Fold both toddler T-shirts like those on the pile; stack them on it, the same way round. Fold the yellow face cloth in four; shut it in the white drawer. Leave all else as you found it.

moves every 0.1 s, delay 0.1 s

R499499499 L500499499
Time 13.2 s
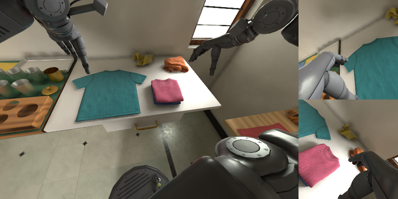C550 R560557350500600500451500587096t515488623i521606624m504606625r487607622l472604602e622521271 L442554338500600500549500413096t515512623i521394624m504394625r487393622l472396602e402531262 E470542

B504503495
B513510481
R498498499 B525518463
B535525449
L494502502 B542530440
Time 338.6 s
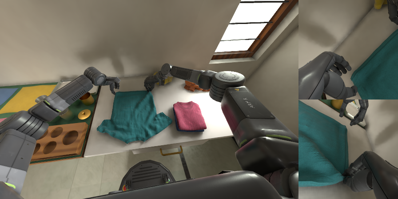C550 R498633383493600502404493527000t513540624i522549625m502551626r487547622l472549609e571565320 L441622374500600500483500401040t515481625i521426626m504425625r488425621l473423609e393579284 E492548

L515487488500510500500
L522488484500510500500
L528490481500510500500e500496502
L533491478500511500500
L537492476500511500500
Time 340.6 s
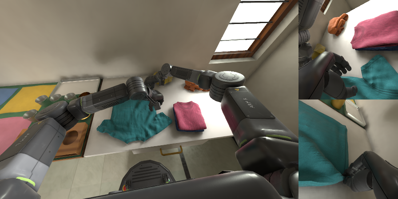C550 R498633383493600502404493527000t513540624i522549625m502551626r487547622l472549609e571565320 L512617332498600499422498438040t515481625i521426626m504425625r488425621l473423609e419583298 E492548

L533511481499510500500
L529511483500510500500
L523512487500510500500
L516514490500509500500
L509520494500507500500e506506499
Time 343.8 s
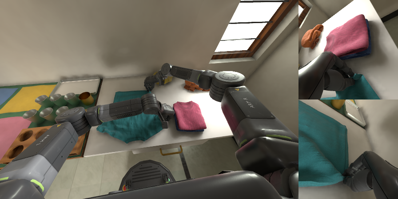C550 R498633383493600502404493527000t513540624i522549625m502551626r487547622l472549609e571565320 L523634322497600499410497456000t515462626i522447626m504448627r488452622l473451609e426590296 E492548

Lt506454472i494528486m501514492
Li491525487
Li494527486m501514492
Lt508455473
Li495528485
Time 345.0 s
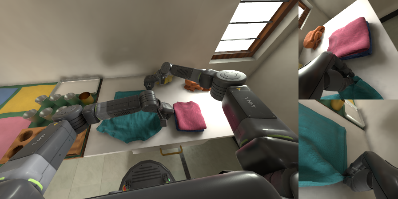C550 R497630383492600502404492526000t513540624i522549625m502551626r487547622l472549609e572564320 L520627321496600499410496457000t513459625i522448626m502449626r488453622l473451609e424587297 E492548

R494490498500499501500 L485478497499502500500
R493491498 L482480497
R491492497 L479482496500502501500
R491492497500499500500 L477485496
R491493497500499501500 L477487496
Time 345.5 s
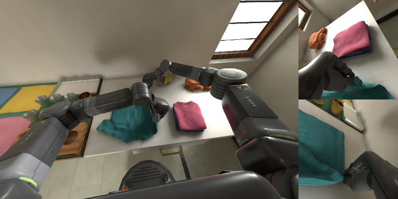C550 R494626383491600502404491525000t513540624i522548625m502551626r487547622l472549609e571562321 L511618320495600498408495460000t513459625i522448626m502449626r488453622l473451609e416582297 E492548

R491494498 L476489496500501501500
R490495498 L476490495500502501500e478490494
R490495498501499501500 L475492495
R490497498 L474495495499501500500
R490498497 L474497496499501501500
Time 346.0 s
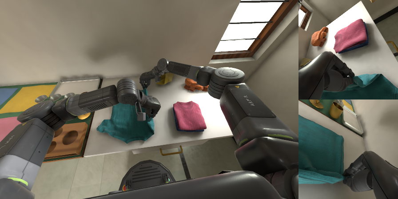C550 R489624382490599503403489524000t513540624i522548625m502551626r487547622l472549609e568562321 L499614318495600498408494462000t513459625i522448626m502449626r488453622l473451609e405579293 E492548

R490499497 L474500496499502501500
R491499498500499501500e492499501 L474501495
R491500498 L474503495
R491500498 L475504496500501501500
R491502497 L476507496500502501500
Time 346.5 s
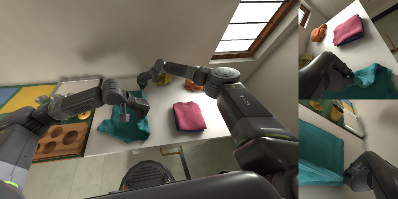C550 R485625382489599502403488523000t513540624i522548625m502551626r487547622l472549609e565562322 L486615316493600497407493464000t513459625i522448626m502449626r488453622l473451609e394578286 E492548

R491503497500499501500 L477510496500502501500
R492504498 L479514496
R494505498501499501500 L482516496499502501500
R495506498501499501500 L485518497
R496508498 L488521497500502501500
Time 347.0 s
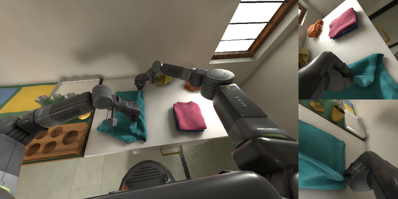C550 R481627381487599503403487521000t513540624i522548625m502551626r487547622l472549609e562565322 L476622315492600497406492467000t513459625i522448626m502449626r488453622l473451609e387580278 E492548

R497508499500499501500 L491521498
R499506499 L495518498500501500500
R500503499 L498511499500501500500
L500505499
R501500499
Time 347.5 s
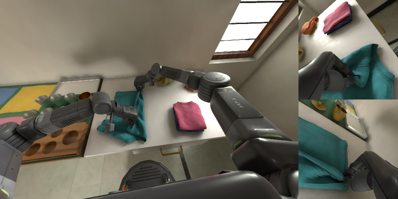C550 R480630381487599503403486520000t513540624i522548625m502551626r487547622l472549609e561567322 L474630315492600497405491469000t513459625i522448626m502449626r488453622l473451609e385583275 E492548

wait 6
L501498500
hold
hold
hold
R501499499 L502500499
R502499499 L505500499
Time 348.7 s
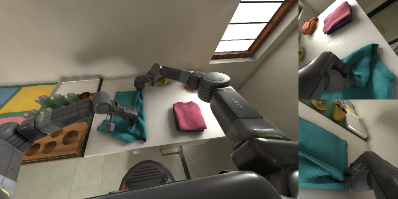C550 R480631381487599503403486520000t513540624i522548625m502551626r487547622l472549609e561567322 L474630315492600497405491469000t513459625i522448626m502449626r488453622l473451609e386583275 E492548

R504499500 L507500500
R505500500 L509500500
R506500500 L510500501
R505500500 L511500501
R505500500 L510500501
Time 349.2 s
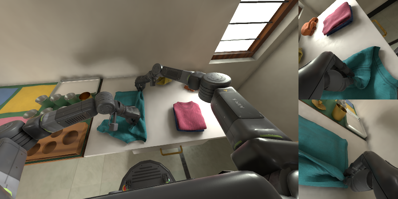C550 R482631381486599503403486520000t513540624i522548625m502551626r487547622l472549609e562568321 L478630315492600497405491469000t513459625i522448626m502449626r488453622l473451609e389584278 E492548

R505501499 L510500500
R505501499 L508500500
R503500499 L506499500
hold
L501499499
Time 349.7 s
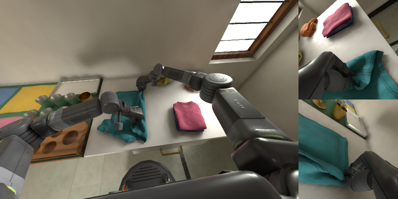C550 R483631381486599503403486520000t513540624i522548625m502551626r487547622l472549609e563568321 L481630316492600497405491469000t513459625i522448626m502449626r488453622l473451609e391585280 E492548

hold
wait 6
Rt508543475i496476487m503487493l500501500 Lt508456474i495528486m503513493
Rt506529485i498487493m502495496r500506500l499506500 Lt505470485i497516492m502505496r499494501l498494501
Rt503503497i499507500m502508499r500513500l498514501 Lt502497497i498497499m501492499r499486501l498485501
Rt503485500i500518500m502517500r500516500l499520501 Lt501515500i499484500m498488499r500483500l499477501
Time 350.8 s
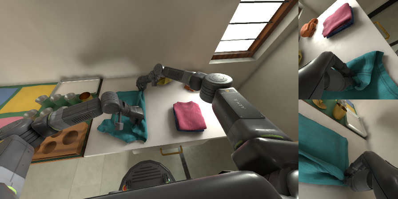C550 R484631381486599503403486520000t511541624i519550625m502553626r487550622l472552609e563568321 L481630316492600497405491469000t513459625i521447626m505446626r487450622l472448610e391585280 E492548

Rt505482501i503520501m502515499r500517500l501515500 Lt503519500i500482500m500485499r500483499l501483500
Rt504480501i502518499m501513500r500512500 Lt502521500i500484498m500487500r501489499l501492499
Rt501492501i501507500m501505500l502505499 Lt500509500i500494499m500493500l501497499
Rm500501500 Lt500501500i500500499m500499500
Rt499502500i499498500 Lm500501500r500499500
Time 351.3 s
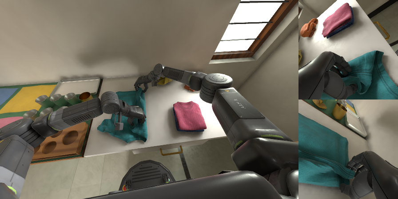C550 R484632381487599503403486520034t516522624i522571625m504570625r487569622l472570610e563568321 L481630316492600497405491469034t515478624i521429625m504429625r488431621l472429610e391585280 E492548

Lt500491499r500503500l500503500
Lt501485497i500504499m500502499
Lt501482496i500507499m500504499
Lt501488497i500505499r500502500l501502500
Rt500504499r500495500l500495500 Lt500497500i500502500r500502500l501502500
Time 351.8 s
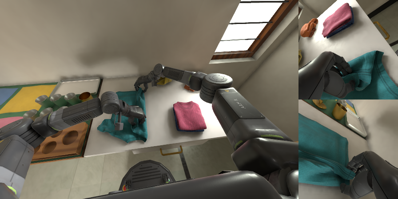C550 R484632381486599503403486520030t515524624i521570625m504570625r487570622l473572609e563568321 L481630316492600497405491469013t516462621i521435624m504433624r488433621l472431610e391585280 E492548

Rt501509499i500497500m500498500 Lt499503502m500501501r500503500l500503500
Rt501513497i500494499m500497499 Lt499506502i500498501r500503500l500503500
Rm500497499 Lr500503500
Rt500504499r500498500l500498500 Lt500504501m500501500l500503500
Rt499497501i500500501m500499500r500498500l500498500 Lt500503501r500502500
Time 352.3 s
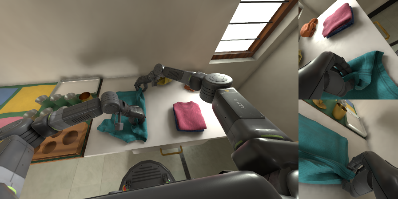C550 R484631381486599503403486520014t516537622i521564624m504567624r487565622l473567609e563568321 L481630316492600497405491469015t515465623i521434625m504435625r488437621l472435610e391585280 E492548

Rt499495502i500502501r500498500l500498500 Lt500503501
R498498499t499495502m500500501l500498500 L498499499i500499500
R495498498m500499501r500498500 L494499498
R490497497l500498500 L488498497
R485497497r500498500 L482497497t500501500
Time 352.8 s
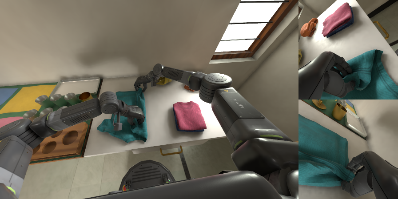C550 R481631381486599502403486520020t515531624i521566625m504566625r487562622l472564609e562568321 L479630315492600497405491469018t515468624i521433625m504435625r488439621l472437610e389585278 E492548

R481497497 L479497497
R478497496l500499500e482497502 L478498496t500508501i500498501m500495501r500491500l500492500
R481497496t500499500e485496501 L479497496
R487496497 L481496497i500498500m500496500l500492499
R494492498 L484492499
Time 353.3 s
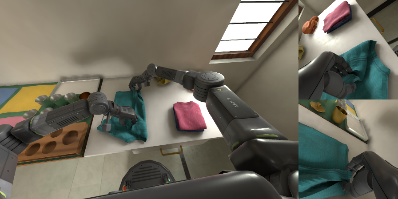C550 R473630380487599502403486520021t515530624i521566625m504565625r487561622l472562609e555567322 L469629314492600497405492469029t515475625i521431626m504431626r488431621l472429610e382582272 E492548

R497488496 L487488501l500499500
R500482495 L489483504e493487498
R501478494 L490480506
R501476495 L492479507
R501480495 L495481506
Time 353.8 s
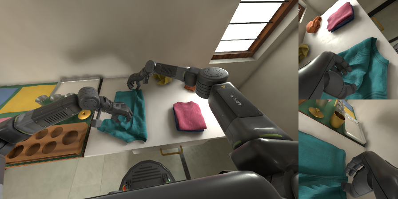C550 R472622378487599503403486520021t515530624i521566625m504565625r487561622l472562609e558561323 L463621316492600497405492469030t515476625i521431625m504431625r488430621l472428609e379576270 E492548

R501486496t500495500i500503500m500504500r500509500l500509500 L498487504
hold
Rl500508500
hold
hold
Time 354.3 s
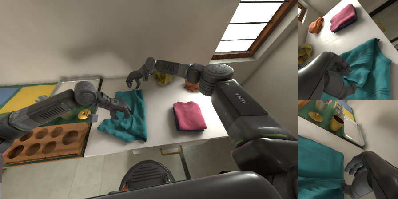C550 R472619377487599503403486520029t515525624i521569625m504569625r487569622l472571609e559559323 L462618318492600497405491469030t515476625i521431625m504431625r488430621l472428609e379575271 E492548

R505496494t500496500i500504500m500503500r500503500l500504500 L491496502t500502499i500499500m500498500r500499500l500498500
R511494489500500499500t500494500i500505500m500505500r500505500l500505500 L480494506500499499500
R515491482500499498500i500505500e522484498 L467491511501498498500t500501500m500499500
R516489476e524482498 L460489514501498497500
R515488473499499498500e524481496 L458489518501497497500
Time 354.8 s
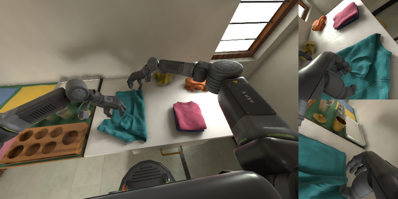C550 R477616371488599503403488520040t515520624i521574625m504574625r487574622l472576610e567554322 L450616322494600498406494467033t515477624i521430625m504429625r488429621l472427609e374572264 E492548

R513490472499499498500l500501500e520481496 L461490520501497497500
R510492471499498498500e516482496 L468493522501498498500
R507494470499498498500e514485496 L474494523501498498500
R505495469499499497500e511485496 L483496525501498498500
R504497468499499497500e508483496 L490497527502497498500
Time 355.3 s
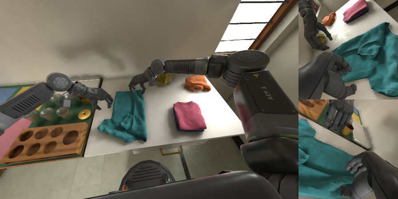C550 R481613357492600501402492518040t515519624i521574625m504574625r487574622l472577610e576545320 L435612333499600499407499463032t515477625i521430625m504429625r488429621l472427609e372570262 E492548

R499497465500499497500e501478497 L495499531502497498500
R493498461499500497500e494475499 L497500534502497498500
R486499458499500497500e485473499 L499502535501498498500
R481499458499500496500e476470499 L499503536501498498500
R477499458499500496500e466470499 L500505535501498498500
